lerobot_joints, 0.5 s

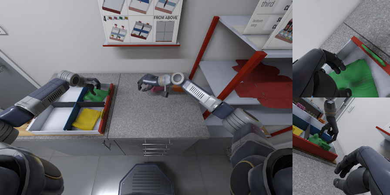R joints 33 59 -78 77 102 -40 -51, 562 27 137, 16 44 -88, 31 83 47, 7, tips 15 36 125, 23 58 126, 7 57 126, -10 40 66, -21 39 60. L joints 59 73 -92 74 66 -49 10, 602 345 75, -1 5 -100, -99 15 2, 40, tips 15 -19 124, 24 -74 126, 7 -75 126, -9 -41 66, -21 -39 60. Torso joints 649. Base. Head 0 52. Camera 110 1 633, 61 0 -79, 0 -100 0
{"right_j1.pos": 33.2, "right_j2.pos": 59.3, "right_j3.pos": -78.4, "right_j4.pos": 76.6, "right_j5.pos": 102.3, "right_j6.pos": -40.4, "right_j7.pos": -51.1, "right_grip.pos": 7, "right_thumb_x.pos": 15.1, "right_thumb_y.pos": 35.8, "right_thumb_z.pos": 125.0, "right_index_x.pos": 23.4, "right_index_y.pos": 58.0, "right_index_z.pos": 125.8, "right_middle_x.pos": 6.5, "right_middle_y.pos": 57.1, "right_middle_z.pos": 125.5, "right_ring_x.pos": -9.7, "right_ring_y.pos": 40.2, "right_ring_z.pos": 66.1, "right_little_x.pos": -21.1, "right_little_y.pos": 39.0, "right_little_z.pos": 59.6, "left_j1.pos": 59.3, "left_j2.pos": 73.1, "left_j3.pos": -91.6, "left_j4.pos": 74.1, "left_j5.pos": 65.8, "left_j6.pos": -48.7, "left_j7.pos": 9.7, "left_grip.pos": 42, "left_thumb_x.pos": 14.8, "left_thumb_y.pos": -18.9, "left_thumb_z.pos": 124.4, "left_index_x.pos": 23.9, "left_index_y.pos": -74.1, "left_index_z.pos": 125.7, "left_middle_x.pos": 6.5, "left_middle_y.pos": -74.5, "left_middle_z.pos": 125.5, "left_ring_x.pos": -9.5, "left_ring_y.pos": -40.6, "left_ring_z.pos": 66.0, "left_little_x.pos": -20.8, "left_little_y.pos": -39.1, "left_little_z.pos": 59.7, "t1.pos": 648.9, "forward.pos": 0.0, "left.pos": 0.0, "turn_left.pos": 0.0, "pan.pos": 0.0, "tilt.pos": 52.0}

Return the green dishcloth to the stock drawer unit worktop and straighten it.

{"right_j1.pos": 33.2, "right_j2.pos": 59.3, "right_j3.pos": -78.4, "right_j4.pos": 76.5, "right_j5.pos": 102.3, "right_j6.pos": -40.4, "right_j7.pos": -51.1, "right_grip.pos": 7, "right_thumb_x.pos": 15.1, "right_thumb_y.pos": 36.4, "right_thumb_z.pos": 124.1, "right_index_x.pos": 23.4, "right_index_y.pos": 58.2, "right_index_z.pos": 125.8, "right_middle_x.pos": 6.5, "right_middle_y.pos": 56.5, "right_middle_z.pos": 125.4, "right_ring_x.pos": -9.8, "right_ring_y.pos": 39.5, "right_ring_z.pos": 66.1, "right_little_x.pos": -20.6, "right_little_y.pos": 39.0, "right_little_z.pos": 59.6, "left_j1.pos": 63.2, "left_j2.pos": 74.9, "left_j3.pos": -92.0, "left_j4.pos": 76.8, "left_j5.pos": 65.1, "left_j6.pos": -53.3, "left_j7.pos": 11.1, "left_grip.pos": 43, "left_thumb_x.pos": 14.9, "left_thumb_y.pos": -18.8, "left_thumb_z.pos": 124.4, "left_index_x.pos": 23.8, "left_index_y.pos": -74.6, "left_index_z.pos": 125.7, "left_middle_x.pos": 6.5, "left_middle_y.pos": -75.5, "left_middle_z.pos": 125.5, "left_ring_x.pos": -9.5, "left_ring_y.pos": -40.8, "left_ring_z.pos": 66.1, "left_little_x.pos": -20.6, "left_little_y.pos": -39.1, "left_little_z.pos": 59.8, "t1.pos": 648.9, "forward.pos": 0.1, "left.pos": 0.0, "turn_left.pos": 0.0, "pan.pos": -0.1, "tilt.pos": 52.0}
